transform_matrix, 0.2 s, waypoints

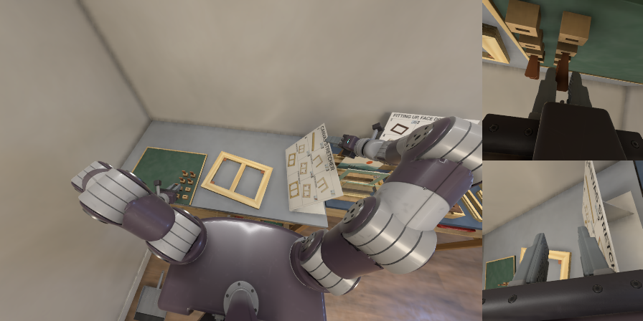R 525 -314 348, 69 39 -62, 4 -87 -50, 40. L 325 417 74, 79 0 -61, 0 100 -1, 19. Base. Camera 12 12 881, 55 8 -83, 15 -99 0
right matrix: 0.727 0.040 0.685 0.525 -0.316 -0.867 0.386 -0.314 0.609 -0.497 -0.617 0.348; gripper: 0.040
left matrix: -0.610 -0.005 0.792 0.325 -0.008 1.000 0.000 0.417 -0.792 -0.006 -0.610 0.074; gripper: 0.019
base: 0.000 0.000 0.000

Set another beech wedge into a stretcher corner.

right matrix: 0.727 0.040 0.685 0.525 -0.317 -0.866 0.386 -0.315 0.609 -0.498 -0.617 0.348
left matrix: -0.609 0.000 0.793 0.325 -0.005 1.000 -0.004 0.417 -0.793 -0.006 -0.609 0.100; gripper: 0.000
